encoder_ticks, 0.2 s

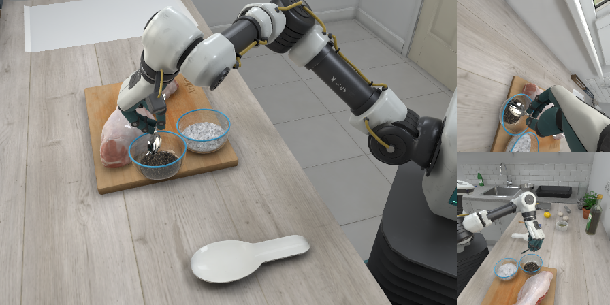R joints 25 126 93 96 -103 60, 367 -595 151, -38 8 -92, 31 -93 -21, 2, tips 16 38 124, 24 55 125, 7 55 125, -10 40 62, -22 39 57. Torso joints 115. Camera 911 -157 659, -68 -35 -64, -46 89 0
2337,3485,3100,3145,876,2731,2,16,38,124,24,55,125,7,55,125,-10,40,62,-22,39,57,115

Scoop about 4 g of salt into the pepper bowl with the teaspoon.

2337,3486,3101,3145,877,2731,0,16,42,123,23,54,125,7,53,124,-10,40,62,-21,39,57,115
